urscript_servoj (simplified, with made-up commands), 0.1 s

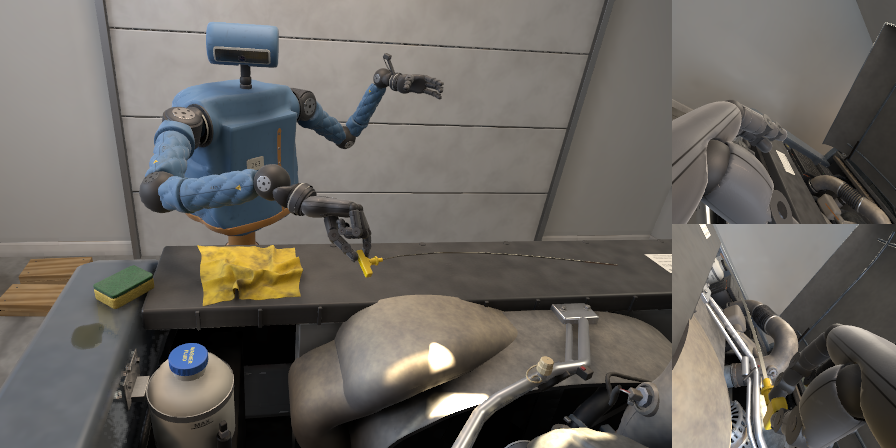R joints 75 49 -53 75 56 -36 -16, 743 -380 128, 68 -21 -71, 68 55 49, 0, tips 13 37 122, 24 57 124, 6 45 63, -14 43 56. L joints 5 53 54 124 -100 64 -98, 418 463 286, 67 -74 -7, -74 -67 -7, 96, tips 17 13 122, 29 -106 124, 6 -107 125, -18 -107 121. Torso joints 425. Camera 1145 -1039 578, -51 73 -45, 80 60 7
right: servoj([1.3164, 0.8541, -0.9273, 1.3088, 0.9768, -0.6208, -0.2845])
right: rq_move(255)
right: set_thumb([0.013, 0.037, 0.122])
right: set_index([0.024, 0.057, 0.124])
right: set_middle([0.006, 0.045, 0.063])
right: set_ring([-0.014, 0.043, 0.056])
left: servoj([0.0879, 0.9319, 0.9498, 2.1668, -1.7383, 1.1160, -1.7133])
left: rq_move(0)
left: set_thumb([0.017, 0.013, 0.122])
left: set_index([0.029, -0.106, 0.124])
left: set_middle([0.006, -0.107, 0.125])
left: set_ring([-0.018, -0.107, 0.121])
set_torso([0.425])

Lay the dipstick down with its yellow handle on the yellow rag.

right: servoj([1.2690, 0.9356, -0.8840, 1.4524, 0.8882, -0.6291, -0.1644])
right: set_thumb([0.027, 0.068, 0.107])
right: set_index([0.022, 0.024, 0.104])
right: set_ring([-0.013, 0.043, 0.056])
